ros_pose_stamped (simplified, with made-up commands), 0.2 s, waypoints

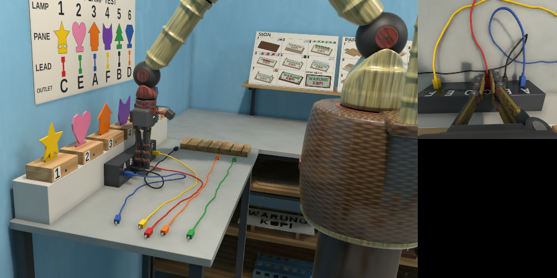R 685 50 46, 2 -1 -100, -2 100 -1, 12. Base. Camera 206 1171 471, 23 -94 -27, -97 -25 6
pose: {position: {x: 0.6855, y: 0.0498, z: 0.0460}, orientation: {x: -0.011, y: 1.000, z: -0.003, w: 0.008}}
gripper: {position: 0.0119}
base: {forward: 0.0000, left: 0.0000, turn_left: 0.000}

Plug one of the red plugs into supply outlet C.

pose: {position: {x: 0.6850, y: 0.0489, z: 0.0463}, orientation: {x: -0.010, y: 1.000, z: -0.003, w: 0.007}}
gripper: {position: 0.0221}
base: {forward: -0.0002, left: 0.0000, turn_left: 0.000}
